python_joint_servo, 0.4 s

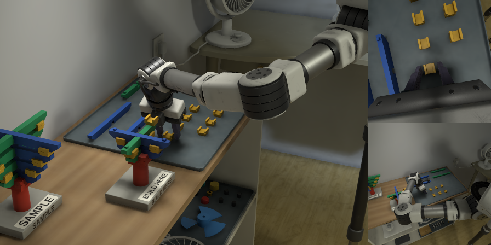R joints -50 82 102 103 81 69 64, 695 -92 24, -14 -35 -93, -92 39 0, 40. Torso joints 678. Base. Camera 647 1374 814, 0 -89 -46, -100 -1 1
arm.servo_j([-0.878, 1.431, 1.786, 1.795, 1.410, 1.206, 1.118])
arm.gripper.move(0.040)
torso.move(0.678)
base.move(0.000, 0.000, 0.000)

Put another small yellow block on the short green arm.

arm.servo_j([-0.879, 1.428, 1.790, 1.794, 1.413, 1.202, 1.120])
